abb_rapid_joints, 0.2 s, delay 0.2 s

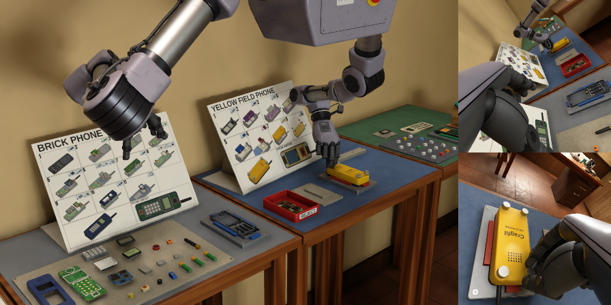R joints 11 16 60 29 -107 -160, 306 -393 58, 0 0 -100, -88 47 0, 9, tips 15 33 125, 21 57 126, 5 56 126, -11 40 66, -27 38 60. L joints -18 53 125 90 -68 -58, 319 281 289, 0 -17 -98, -18 97 -17, 96, tips 15 12 123, 26 -105 124, 5 -106 125, -16 -106 122, -40 -102 103. Torso joints 731. Base. Camera -832 924 767, 73 -58 -36, -63 -78 -3
T_ROB_R: MoveAbsJ [11.5,16.1,60.1,28.7,-107.4,-160.2], vmax, fine, tool0;
T_ROB_R: g_MoveTo 8.7;
T_ROB_R: Set_thumb [14.6,32.8,124.8];
T_ROB_R: Set_index [21.3,57.4,125.6];
T_ROB_R: Set_middle [5.0,55.6,125.9];
T_ROB_R: Set_ring [-11.3,39.8,65.9];
T_ROB_R: Set_little [-27.1,37.8,59.7];
T_ROB_L: MoveAbsJ [-17.8,53.4,124.9,89.7,-68.1,-58.2], vmax, fine, tool0;
T_ROB_L: g_MoveTo 96.0;
T_ROB_L: Set_thumb [15.0,12.0,123.1];
T_ROB_L: Set_index [25.9,-105.5,124.4];
T_ROB_L: Set_middle [5.0,-106.2,125.3];
T_ROB_L: Set_ring [-16.1,-106.3,121.7];
T_ROB_L: Set_little [-39.7,-102.1,103.2];
Set_torso [731.1];
Set_base [0.0,0.0,0.0];

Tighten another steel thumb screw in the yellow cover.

T_ROB_R: MoveAbsJ [6.3,23.4,65.7,51.6,-98.5,-132.4], vmax, fine, tool0;
T_ROB_R: g_MoveTo 0.0;
T_ROB_R: Set_thumb [15.7,43.7,122.3];
T_ROB_R: Set_index [21.4,53.9,123.4];
T_ROB_R: Set_middle [5.0,52.8,123.5];
T_ROB_R: Set_ring [-11.3,39.9,62.9];
T_ROB_R: Set_little [-27.1,37.7,56.7];
T_ROB_L: MoveAbsJ [-17.8,53.5,124.9,89.7,-68.1,-58.2], vmax, fine, tool0;
